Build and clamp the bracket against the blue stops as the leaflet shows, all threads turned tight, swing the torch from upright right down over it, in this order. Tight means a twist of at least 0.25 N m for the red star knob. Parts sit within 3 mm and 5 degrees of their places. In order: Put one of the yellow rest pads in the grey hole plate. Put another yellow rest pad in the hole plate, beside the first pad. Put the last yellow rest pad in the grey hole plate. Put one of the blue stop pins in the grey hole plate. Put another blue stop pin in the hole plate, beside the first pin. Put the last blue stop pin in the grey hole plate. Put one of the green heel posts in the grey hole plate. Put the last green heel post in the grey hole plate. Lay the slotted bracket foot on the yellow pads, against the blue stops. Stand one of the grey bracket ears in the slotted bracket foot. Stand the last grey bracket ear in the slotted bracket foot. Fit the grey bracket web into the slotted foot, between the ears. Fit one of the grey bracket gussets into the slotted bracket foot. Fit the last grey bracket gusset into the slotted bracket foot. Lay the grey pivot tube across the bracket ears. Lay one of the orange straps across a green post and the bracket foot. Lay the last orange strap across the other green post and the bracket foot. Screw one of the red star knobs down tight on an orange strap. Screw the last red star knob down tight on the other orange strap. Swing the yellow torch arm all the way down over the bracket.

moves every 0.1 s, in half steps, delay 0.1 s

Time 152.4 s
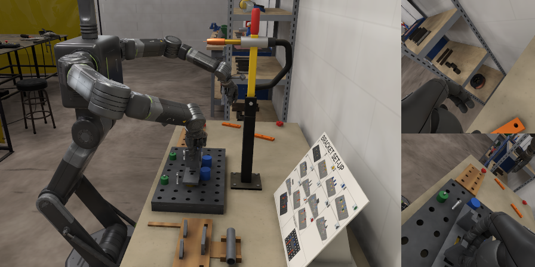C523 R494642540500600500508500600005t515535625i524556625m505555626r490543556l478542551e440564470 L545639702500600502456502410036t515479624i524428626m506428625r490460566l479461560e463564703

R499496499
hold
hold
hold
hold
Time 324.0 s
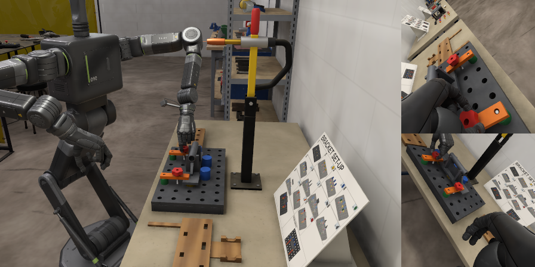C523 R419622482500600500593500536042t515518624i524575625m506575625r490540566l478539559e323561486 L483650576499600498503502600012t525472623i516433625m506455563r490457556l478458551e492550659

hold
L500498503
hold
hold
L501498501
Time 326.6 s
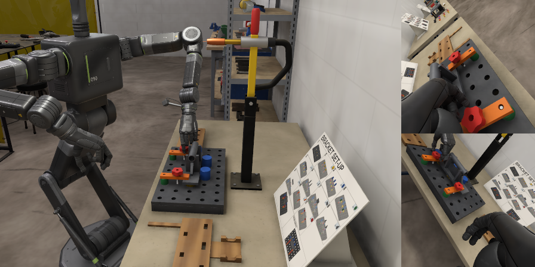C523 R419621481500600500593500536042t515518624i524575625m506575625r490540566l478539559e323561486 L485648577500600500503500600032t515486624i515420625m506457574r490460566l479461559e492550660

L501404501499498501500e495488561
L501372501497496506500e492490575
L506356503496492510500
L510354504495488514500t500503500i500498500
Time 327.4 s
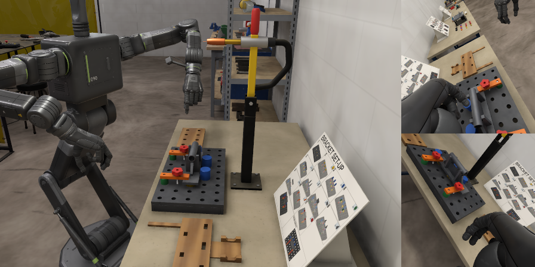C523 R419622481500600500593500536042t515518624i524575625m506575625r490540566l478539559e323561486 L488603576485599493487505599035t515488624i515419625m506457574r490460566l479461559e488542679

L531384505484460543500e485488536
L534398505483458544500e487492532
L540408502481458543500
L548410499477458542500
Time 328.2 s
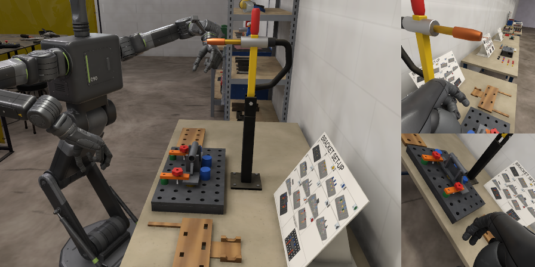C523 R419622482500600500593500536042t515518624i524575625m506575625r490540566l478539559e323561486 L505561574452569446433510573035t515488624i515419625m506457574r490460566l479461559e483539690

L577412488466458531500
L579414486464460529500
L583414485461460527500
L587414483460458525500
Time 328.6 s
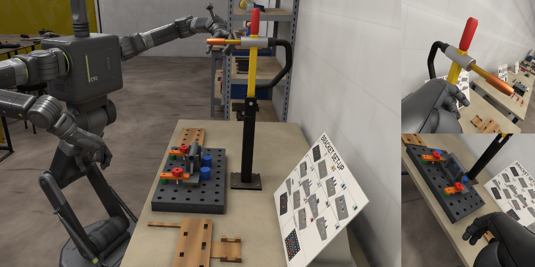C523 R419622482500600500593500536042t515518624i524575625m506575625r490540566l478539559e323561486 L518546571457548423416510554035t515488624i515419625m506457574r490460566l479461559e483538690

L589414482460458525500e501470473
L587416481460458525500e498456465
L584418481461460521500
L579426481464464518500
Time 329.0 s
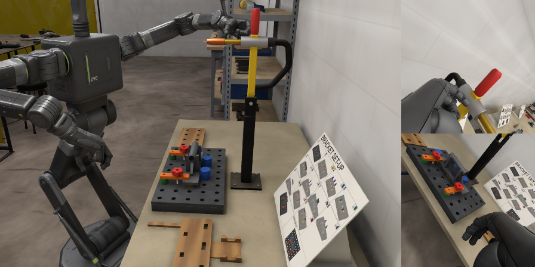C523 R419622482500600500593500536042t515518624i524575625m506575625r490540566l478539559e323561486 L538527566477516404403505524035t515488624i515419625m506457574r490460566l479461559e484532683

L563442485472470515500
L544460489481478512500
L523478497
L507490501496496502500
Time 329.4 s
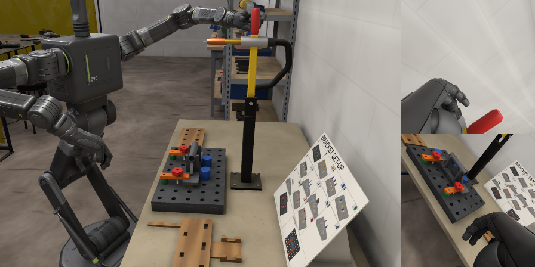C523 R419622481500600500593500536042t515518624i524575625m506575625r490540566l478539559e323561486 L548518563491501400400500509035t515488624i515419625m506457574r490460566l479461559e483525677

hold
hold
hold
hold
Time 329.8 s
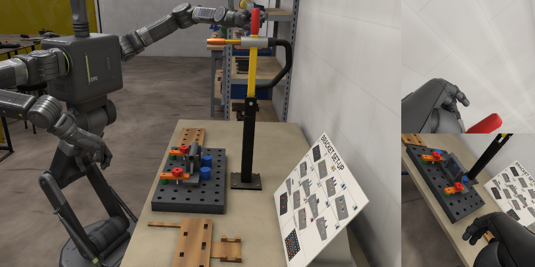C523 R419622482500600500593500536042t515518624i524575625m506575625r490540566l478539559e323561486 L549518563492500400400500508035t515488624i515419625m506457574r490460566l479461559e482524676

L497498483
L495498465
L493498446
L493500441501498499500
L494500442
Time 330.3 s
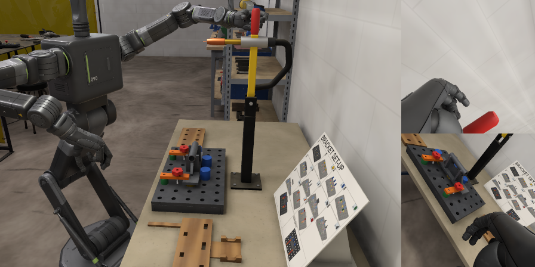C523 R419622482500600500593500536042t515518624i524575625m506575625r490540566l478539559e323561486 L548518556491500400400500509035t515488624i515419625m506457574r490460566l479461559e483522668

L493498452
L496498475
hold
hold
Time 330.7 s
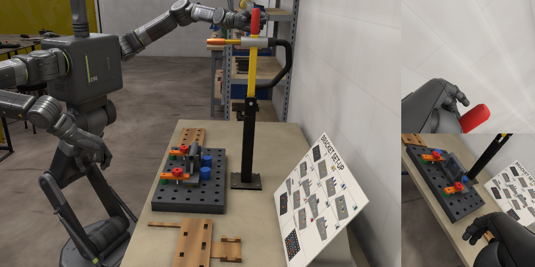C523 R419622481500600500593500536042t515518624i524575625m506575625r490540566l478539559e323561486 L547518547492501400400500508035t515488624i515419625m506457574r490460566l479461559e482520661

Lt500497500i500503500
Lt500494500i500505500
L499498501i500505500
Lt500496500i500505500
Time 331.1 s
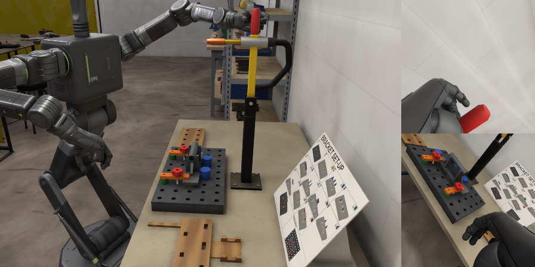C523 R419622482500600500593500536042t515518624i524575625m506575625r490540566l478539559e323561486 L547518548492500400400500508032t515486624i515421625m506457574r490460566l479461559e482519661

Lt500496500i500505500
Li500505500
Lt500496500i500505500
Lt500496500i500505500
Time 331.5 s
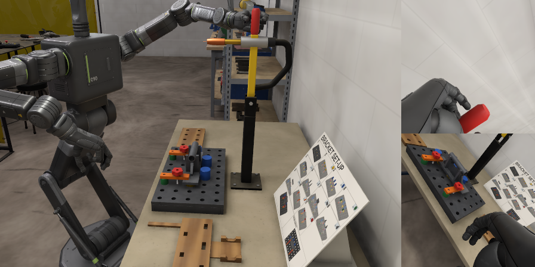C523 R419622481500600500593500536042t515518624i524575625m506575625r490540566l478539559e323561486 L547518547492500400400500508023t515481624i515428625m506457574r490460566l479461559e482519661

Lt500496500i500505500
Lt500496500i500505500
Lt500496500i500505500
Lt499496500i500505500
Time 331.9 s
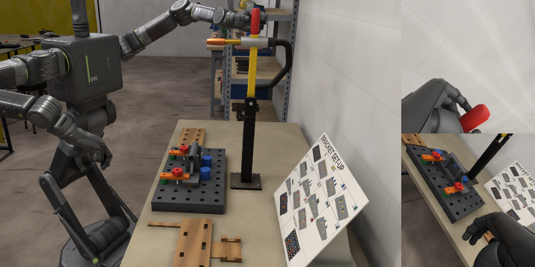C523 R419622481500600500593500536042t515518624i524575625m506575625r490540566l478539559e323561486 L547518547492500400400500508016t516476624i515433626m506457574r490460566l479461559e482519661

Lt499496500i499500500
Lt499500500i500502500
Lt501494499i501508498m500500499r500500499
Lt501488497i502515496m500500497r500500497l500499498
L496498504t502483495i503519494l501500497
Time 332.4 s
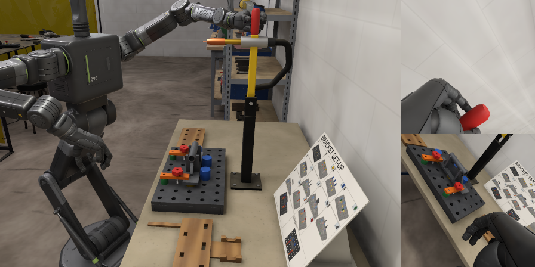C523 R419622481500600500593500536042t515518624i524575625m506575625r490540566l478539559e323561486 L547518547492500400400500508012t515473624i515435626m506457573r490460565l479461559e482519661

L483498506498500493500m500500497r500500497
L468498508498500487500t501483495i503519494m500500497r500500497l501500497
L444500510498502479500t501485496m500500497r500500497
L420504512498502470500t500489497m500500497r500500497l500500498
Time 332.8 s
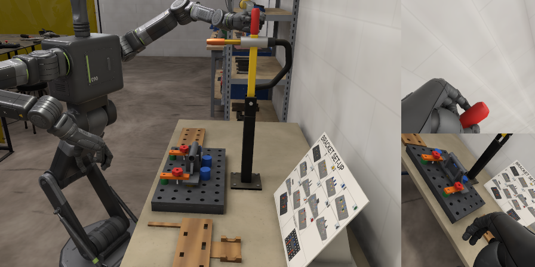C523 R420622481500600500593500536042t515518624i524575625m506575625r490540566l478539559e323561486 L546518548493500400400505507009t516469623i515432626m506457570r490460562l479461555e481518662

L399512514498502465500m500500497r500500497l500500498
L389520513496502460500e485482522
L386530513496502458500m500500497r500499498l500499498e505512530
L389538513496502455500e524540533
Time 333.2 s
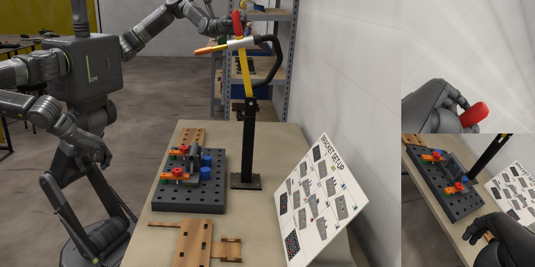C523 R419622481500600500593500536042t515518624i524575625m506575625r490540566l478539559e323561486 L526522549493500400405531507009t516469623i515432626m507456566r491460558l479461553e477512667

L393548512497502453500e535560533
L396554511497502453500m500499498r499499499l500499499e539572526
L397564513497502453500e542584520
L403570513496502455500e540588510
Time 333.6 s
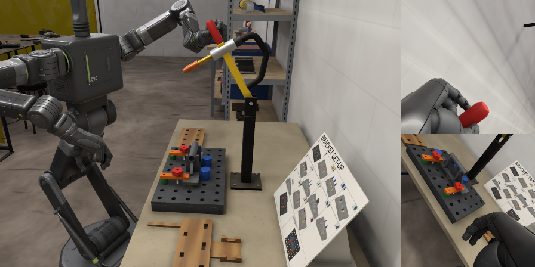C523 R419622482500600500593500536042t515518624i524575625m506575625r490540566l478539559e323561486 L507531551493500400419558506010t516469624i515432626m507456564r490459557l479459552e483524672

L411578512496504455500t500490497m500499499r500499499l500499499e535586500
L418584511496504455500e528570488
L422590509496502455500e526574484
L428596509496502455500e523576478
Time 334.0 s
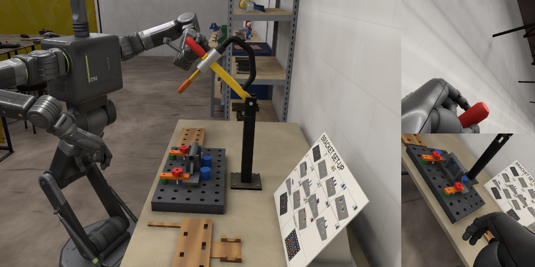C523 R419622481500600500593500536042t515518624i524575625m506575625r490540566l478539559e323561486 L494543552493500400436577505011t516469624i515432626m507455563r490458556l478458551e488534672

L438600510496502455500e521578478
L445604509497502453500e516584483
L455606507496502455500e514586480
L463606507496502455500e508590488
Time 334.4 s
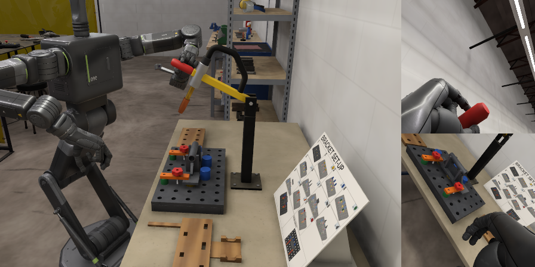C523 R419622481500600500593500536042t515518624i524575625m506575625r490540566l478539559e323561486 L482561553493500400461592503011t515470624i515433626m507455563r490458556l478458551e491548668

L472598506496502460500
L480590506498500465500
L487574505498500470500e500546486
L493562504498500476500e497548494
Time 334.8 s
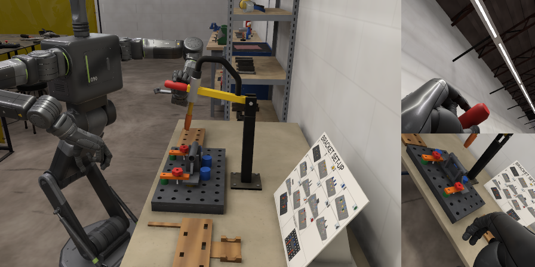C523 R419622481500600500593500536042t515518624i524575625m506575625r490540566l478539559e323561486 L477578553492500400485599501011t515471624i515434626m507455563r490458556l478458551e493563665

L496552504499500480500
L499542504500500483500
L500532503500500489500
L500526503500500492500
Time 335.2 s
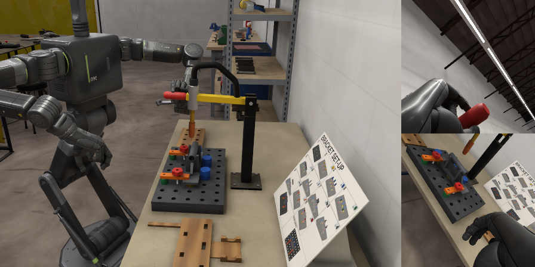C523 R419622482500600500593500536042t515518624i524575625m506575625r490540566l478539559e323561486 L476587553492500400498600500012t515471624i515434626m507455562r490458556l478458551e492570664

L502520504500500492500
L502516504
hold
hold
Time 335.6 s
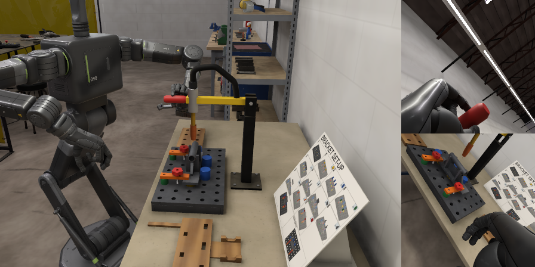C523 R419622481500600500593500536042t515518624i524575625m506575625r490540566l478539559e323561486 L476590553492500400502600499011t515471624i515434626m507455562r490458556l478458551e492571663

hold
L500498503500500500500
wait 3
L500498503
hold
hold
Lt501486496i504521492r500499499
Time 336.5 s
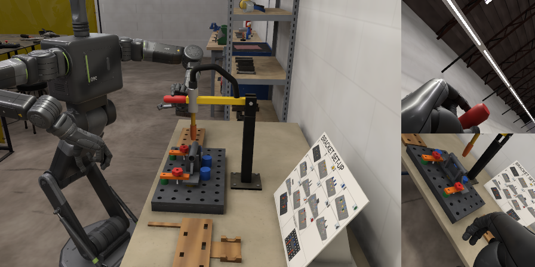C523 R419622481500600500593500536042t515518624i524575625m506575625r490540566l478539559e323561486 L476589553492500400502600500012t515472624i516435626m507455562r490457556l478458551e492571663

hold
L500502503t500493498i501511497
L502506504t499500500i499500500r500501501
L500508506501500499500t500501500i499499500
L502508504t500502500i500499500
Lt500503500i500500499
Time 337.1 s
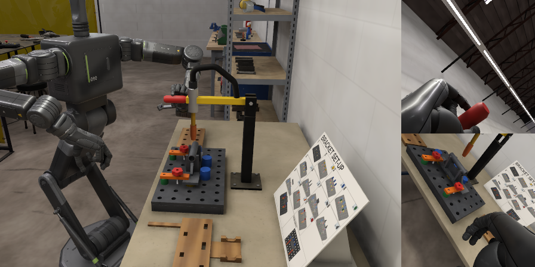C523 R419622482500600500593500536042t515518624i524575625m506575625r490540566l478539559e323561486 L476590553492500400502600500015t515472624i515430626m507455562r490458556l478458551e492572663

Lt500504500i500501499
Lt500509500i501495499m500501504r500501502l501502502
Lt500512500i501490499m500502507r500501506l501502505
Lt500509500i501490499m500501508l500501504
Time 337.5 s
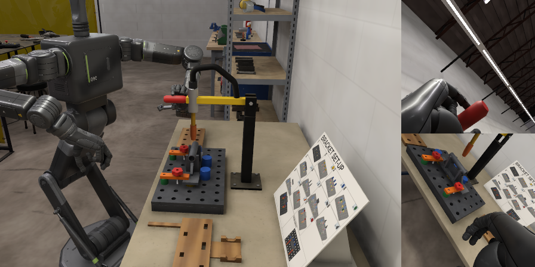C523 R419622481500600500593500536042t515518624i524575625m506575625r490540566l478539559e323561486 L476591553492501400502600500023t515478624i515426626m507455564r490459558l479459552e492572663

Li500494499m500501507l500501503
Li499500500m500500505r500500502l500500502
Lr500500502
Li500502501l500500502
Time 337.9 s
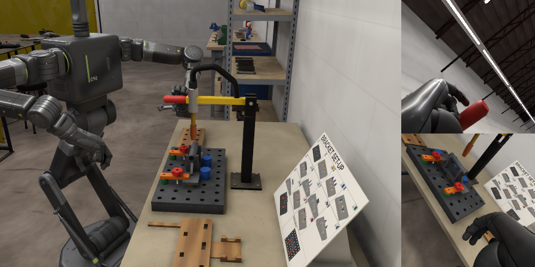C523 R419622482500600500593500536042t515518624i524575625m506575625r490540566l478539559e323561486 L477591553492500400502600500032t515485624i515419625m507457573r490459563l478461556e492572663

Lr500500502
Lr500500502l500500502
hold
Ll501500502
hold
L502498513
L501496531
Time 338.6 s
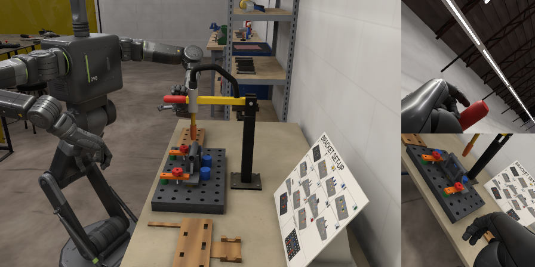C523 R419622481500600500593500536042t515518624i524575625m506575625r490540566l478539559e323561486 L477591554492500400502600500032t515486624i515420626m507457574r490459566l479461560e492572663

L505496559
L508494587e488500588
L510494606
L510494611e471506613
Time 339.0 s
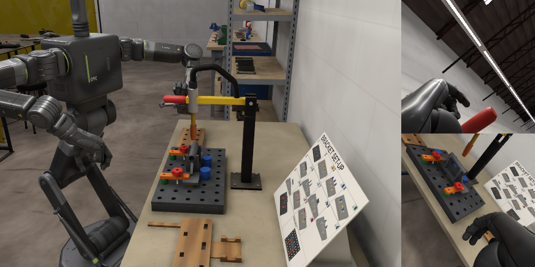C523 R419622481500600500593500536042t515518624i524575625m506575625r490540566l478539559e323561486 L478590567492501400502600501032t515486624i515420626m507457574r490459566l479461560e490571677

L508494599
L506496575
L503496547
L502498521
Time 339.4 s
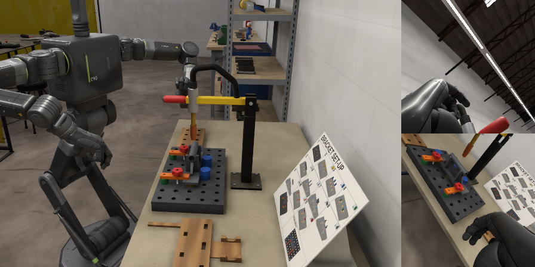C523 R419621482500600500593500536042t515518624i524575625m506575625r490540566l478539559e323561486 L479590583492501400502600500032t515486624i515420626m507457574r490459566l479461560e485571692

hold
hold
hold
hold
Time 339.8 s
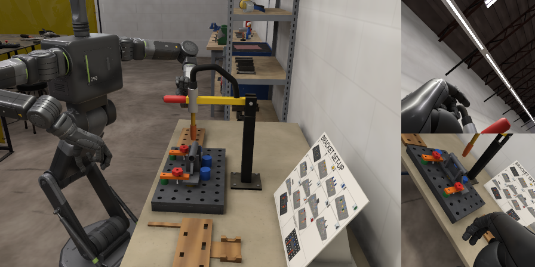C523 R419622482500600500593500536042t515518624i524575625m506575625r490540566l478539559e323561486 L479590583492500400502600500032t515486624i515420626m507457574r490459566l479461560e484570693

hold
hold
hold
hold
